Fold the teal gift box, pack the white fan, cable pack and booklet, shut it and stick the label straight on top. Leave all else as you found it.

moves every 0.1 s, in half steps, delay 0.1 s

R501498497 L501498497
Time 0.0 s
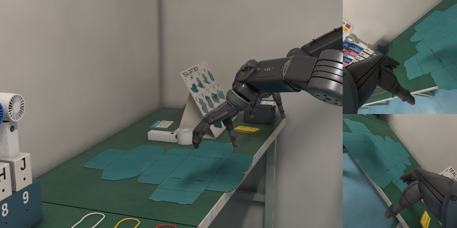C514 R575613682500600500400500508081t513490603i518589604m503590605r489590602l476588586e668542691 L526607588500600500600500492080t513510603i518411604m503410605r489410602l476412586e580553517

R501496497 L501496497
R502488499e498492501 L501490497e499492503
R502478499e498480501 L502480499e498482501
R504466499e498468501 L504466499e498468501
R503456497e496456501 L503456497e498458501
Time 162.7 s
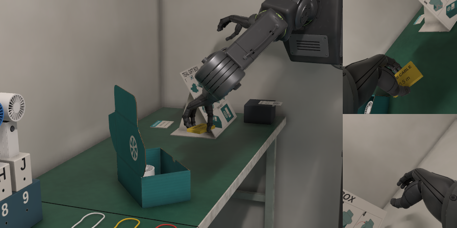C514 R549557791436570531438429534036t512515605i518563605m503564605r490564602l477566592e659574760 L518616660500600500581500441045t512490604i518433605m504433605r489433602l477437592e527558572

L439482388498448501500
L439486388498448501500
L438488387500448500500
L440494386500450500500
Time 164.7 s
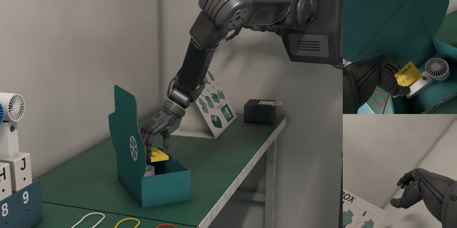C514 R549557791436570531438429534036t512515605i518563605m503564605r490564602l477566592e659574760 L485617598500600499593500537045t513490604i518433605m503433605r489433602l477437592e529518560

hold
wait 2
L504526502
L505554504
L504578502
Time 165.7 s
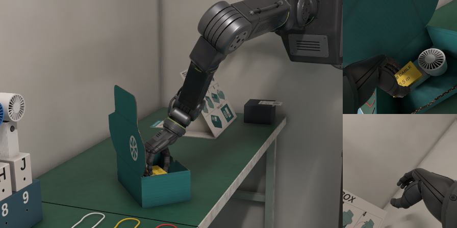C514 R549557791436570531438429534036t512515605i518563605m503564605r490564602l477566592e659574760 L486630599500600499593500537045t513490604i518433605m503433605r489433602l477437592e529531560

hold
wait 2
L502500499
L502504499
L503508500
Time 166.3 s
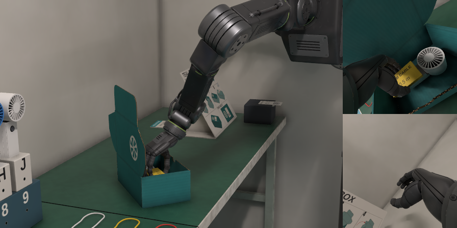C514 R549557791436570531438429534036t512515605i518563605m503564605r490564602l477566592e659574760 L486631599500600499593500537045t513490604i518433605m503433605r489433602l477437592e529533560

L503510500
L502512499
L502512499
L503512500
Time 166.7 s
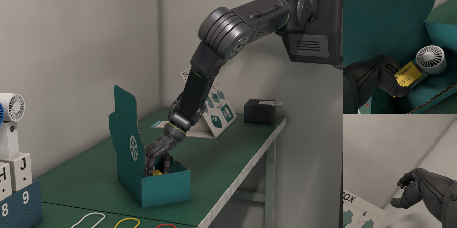C514 R549557791436570531438429534036t512515605i518563605m503564605r490564602l477566592e659574760 L486633599500600499593501537045t513490604i518433605m503433605r489433602l477437592e529534560

L503512500
L502512499
L502512499
L502512499
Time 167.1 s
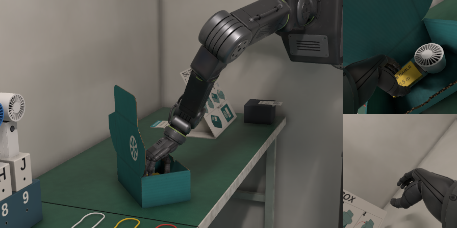C514 R549557791436570531438429534036t512515605i518563605m503564605r490564602l477566592e659574760 L486635599500600499593500537045t513490604i518433605m503433605r489433602l477437592e529536561

L503512500
L502498499
hold
hold
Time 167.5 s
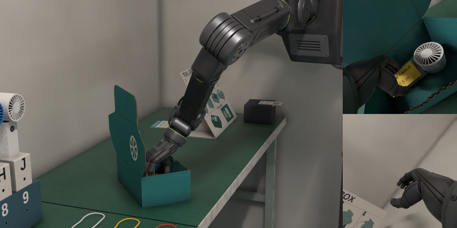C514 R549557791436570531438429534036t512515605i518563605m503564605r490564602l477566592e659574760 L486636599499600499593501537045t513490604i518433605m503433605r489433602l477437592e529537561

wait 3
Lt500490499i500506499m501503499r500502500
Lt500498500i500502500m500501500r500501500
Lt500501500i500499500m500499500r500499500l500499500
Lt500501500i500498500m500498500r500498500l500498500
Lt500501500i500498500m500498500r500497500l500497500
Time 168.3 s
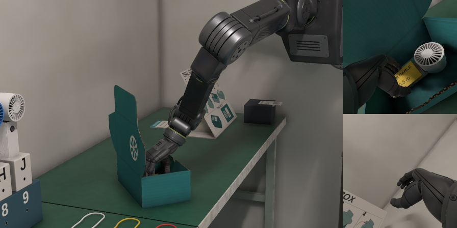C514 R549557791436570531438429534036t512515605i518563605m503564605r490564602l477566592e659574760 L486636599500600499593500537048t513493604i518431605m503431605r489432602l477436592e529537561

Lt500502500i500498500m500497500r500497500l500497500
Lt500505500i500495500m500495500r500494500l500492500
Lt500503500l500492500
L503498500
Ll501498500
Ll500498499
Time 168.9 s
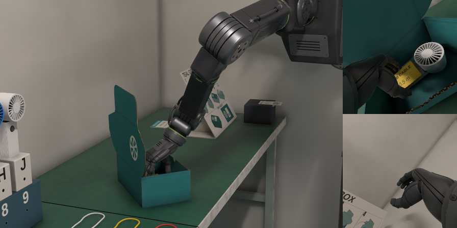C514 R549557791436570531438429534036t512515605i518563605m503564605r490564602l477566592e659574760 L486636599500600499593500537057t513496604i518426605m503426605r489426602l477426592e529537561

hold
hold
hold
L502490499
L502466499
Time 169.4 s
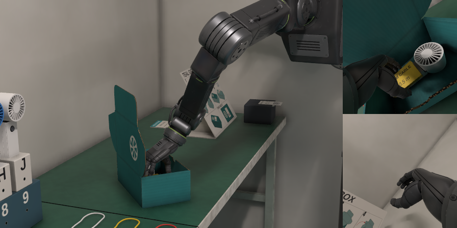C514 R549557791436570531438429534036t512515605i518563605m503564605r490564602l477566592e659574760 L486636599500600499593500537057t513496604i518426605m503426605r489425602l477427592e529537561

L502434499
L500398497502502499500
L503386498
L503414498
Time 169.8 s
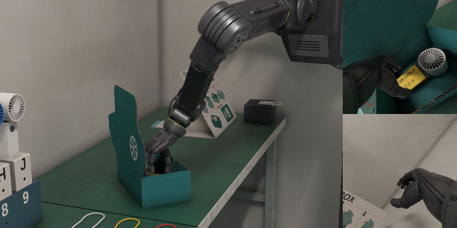C514 R549557791436570531438429534036t512515605i518563605m503564605r490564602l477566592e659574760 L486627599500600500593501537057t513496604i518426605m503426605r489425602l477427592e529529560

L504452499502500499500
hold
hold
hold
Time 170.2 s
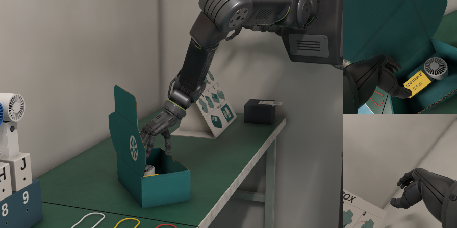C514 R549557791436570531438429534036t512515605i518563605m503564605r490564602l477566592e659574760 L486617599500600500593500537057t513496604i518426605m503426605r489425602l477427592e529518560

L502498499
Rt500495500i500505500m500504500r500505500l500504500 L505494506500506503500
Rt500490500i500511500m500510500r500510500l500507500 L508480531503522510500
Rt500485500i500515500m500515500r500515500l500514498 L514470557504540516500
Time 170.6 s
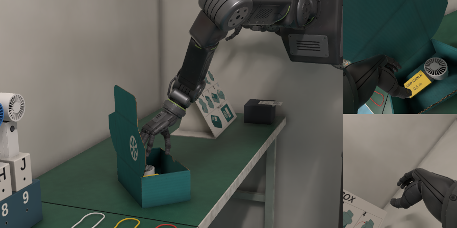C514 R549557791436570531438429534038t512514605i518564605m503565605r490565602l477567592e659574760 L486617599500600500593500536057t513496604i518426605m503426605r489425602l477427592e529517560

Rt500483500i500517500m500517500r500514500l499515496 L516466580506552523500
Rt500484498i500513499m500516500r500513500l499513494 L516468594506558525500
Ri500507499 L512470599507560527500
Ri500505499r500507500 L506470601507560527500
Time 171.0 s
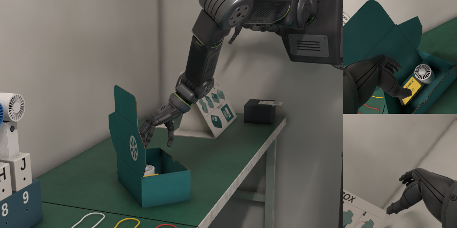C514 R549557791436570531438429534077t512495605i518584605m503585605r490583603l477583588e659574760 L487612610490599504599509512057t513496604i518426605m503426605r489425602l477427592e529517560

L500470603507560527500
L498468603507560527500
L498468603509562526500
L501466600509562526500
